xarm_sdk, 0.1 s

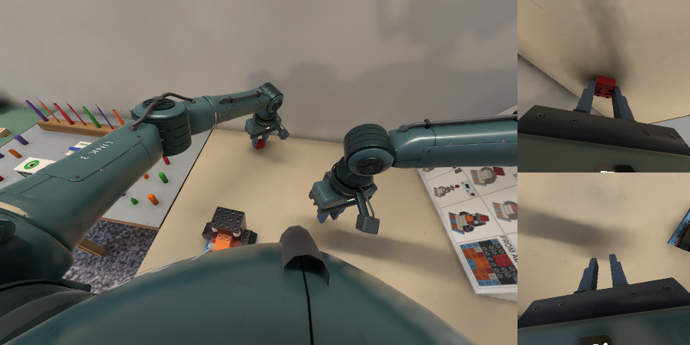R 342 -109 90, 0 1 -100, -44 90 0, 22. L 646 106 24, 21 17 -96, -64 77 0, 31. Base. Head 10 50. Camera 105 13 498, 63 11 -77, 17 -99 0
right.set_servo_cartesian([342.0, -109.4, 90.2, 179.7, 0.1, -154.0])
right.set_gripper_position(169)
left.set_servo_cartesian([646.1, 105.7, 24.5, -180.0, 15.8, -140.1])
left.set_gripper_position(237)
base.move(0.0, 0.0, 0.0)
head.move(9.9, 49.9)

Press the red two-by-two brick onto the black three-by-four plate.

right.set_servo_cartesian([341.9, -109.3, 90.3, 179.7, 0.1, -154.0])
left.set_servo_cartesian([646.2, 105.5, 41.3, -179.9, 15.8, -140.1])
left.set_gripper_position(0)
base.move(-0.1, 0.0, 0.0)
